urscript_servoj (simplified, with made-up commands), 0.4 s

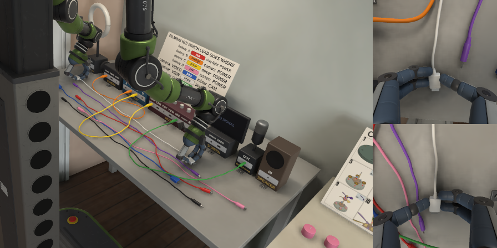R joints 14 -1 71 -8 -107 -12, 348 -299 3, 4 -1 -100, 100 -3 4, 14, tips 0 -17 128, 12 14 130, -12 15 130. L joints 33 13 54 -20 -99 -31, 370 448 4, 3 0 -100, -100 2 -3, 13, tips 0 16 128, 12 -12 129, -12 -15 130. Torso joints 816. Base. Camera -491 -863 742, 70 51 -50, 66 -73 18
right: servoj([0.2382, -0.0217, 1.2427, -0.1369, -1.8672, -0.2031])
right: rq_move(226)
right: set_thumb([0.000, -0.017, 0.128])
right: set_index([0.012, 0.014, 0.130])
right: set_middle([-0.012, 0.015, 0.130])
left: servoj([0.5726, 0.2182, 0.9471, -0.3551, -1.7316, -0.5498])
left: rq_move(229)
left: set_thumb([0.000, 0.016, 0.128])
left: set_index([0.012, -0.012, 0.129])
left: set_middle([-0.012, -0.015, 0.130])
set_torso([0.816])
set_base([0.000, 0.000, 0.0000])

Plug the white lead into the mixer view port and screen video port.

right: servoj([0.2382, -0.0460, 1.3284, -0.1398, -1.9277, -0.2116])
right: rq_move(255)
right: set_thumb([0.000, -0.015, 0.128])
right: set_index([0.012, 0.013, 0.129])
right: set_middle([-0.012, 0.012, 0.129])
left: servoj([0.5727, 0.1857, 1.0512, -0.3599, -1.7984, -0.5758])
left: rq_move(255)
left: set_thumb([0.000, 0.013, 0.127])
left: set_index([0.012, -0.010, 0.128])
left: set_middle([-0.012, -0.011, 0.129])
set_base([0.000, 0.000, 0.0001])
